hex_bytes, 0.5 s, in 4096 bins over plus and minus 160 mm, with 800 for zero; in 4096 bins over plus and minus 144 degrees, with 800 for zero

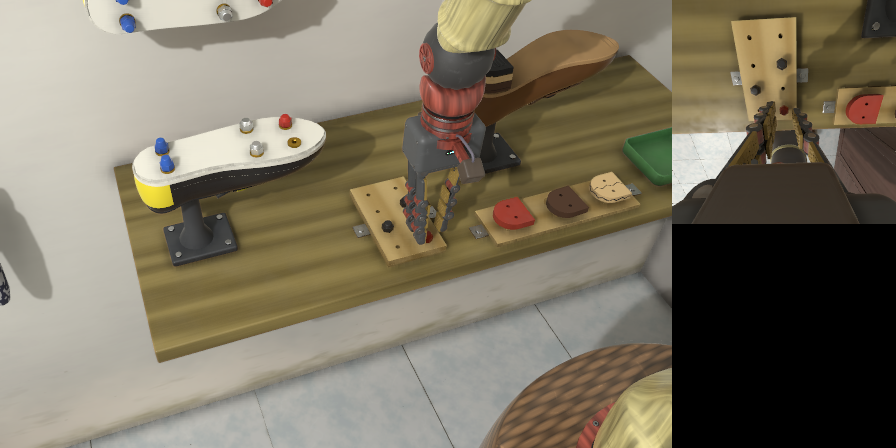R 141 735 707, -1 100 0, 94 1 34, 26. Camera 787, 1 72 69, 100 -1 0

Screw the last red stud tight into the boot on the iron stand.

8008018B5800800800CD3
